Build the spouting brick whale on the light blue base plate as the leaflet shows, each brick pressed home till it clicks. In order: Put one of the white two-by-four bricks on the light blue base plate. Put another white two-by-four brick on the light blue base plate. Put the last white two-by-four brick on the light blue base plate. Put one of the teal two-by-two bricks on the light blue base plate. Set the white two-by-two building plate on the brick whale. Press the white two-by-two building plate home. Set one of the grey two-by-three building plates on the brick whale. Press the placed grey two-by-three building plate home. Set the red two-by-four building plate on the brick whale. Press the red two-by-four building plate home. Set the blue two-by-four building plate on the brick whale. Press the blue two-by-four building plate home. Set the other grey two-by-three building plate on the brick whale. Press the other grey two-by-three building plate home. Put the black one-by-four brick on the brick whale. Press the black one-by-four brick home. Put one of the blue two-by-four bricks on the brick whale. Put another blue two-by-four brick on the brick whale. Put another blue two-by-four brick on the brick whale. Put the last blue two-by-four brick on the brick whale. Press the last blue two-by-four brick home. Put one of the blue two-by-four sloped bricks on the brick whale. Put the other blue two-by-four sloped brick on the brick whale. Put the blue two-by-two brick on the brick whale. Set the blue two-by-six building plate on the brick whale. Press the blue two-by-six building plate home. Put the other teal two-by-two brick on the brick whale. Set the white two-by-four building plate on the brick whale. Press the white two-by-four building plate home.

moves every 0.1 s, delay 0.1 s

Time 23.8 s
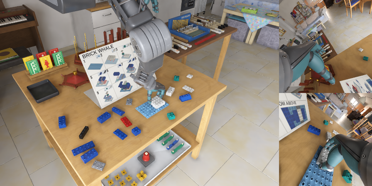C538 R525675467500600500575500567057t516509625i523581626m506581625r490543556e511558391 L516589558499600501425500434096t515512623i521394624m504394625r487393622e433548606

R500501500
hold
R500502500
R499505500
R498508500
R497511498499500501500
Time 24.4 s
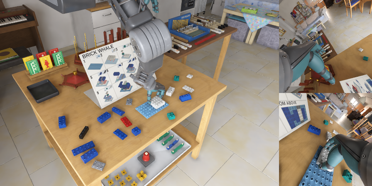C538 R525675467501600500575500567057t516509625i523581625m506581625r490543556e511558391 L516589558499600501425500434096t515512623i521394624m504394625r487393622e433548606

R496514497
R496514497
hold
hold
R498505498t502533495i499484498m500485497
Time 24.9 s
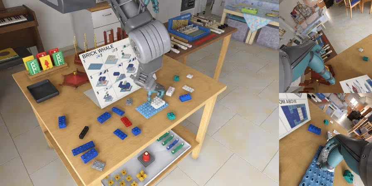C538 R525676467500600500574500567057t515508624i523580625m506580625r490543556e510559392 L516589558499600500425500434096t515512623i521394624m504394625r487393622e433548606

R500499500500500500500t500511500i500495500m500495500
R500498501t500499500i500501500m500501500
Rt500497500i500503500m500503500
Rt500496500i500505500m500505500
R501499500t500490499i500514500m500514500r500498504
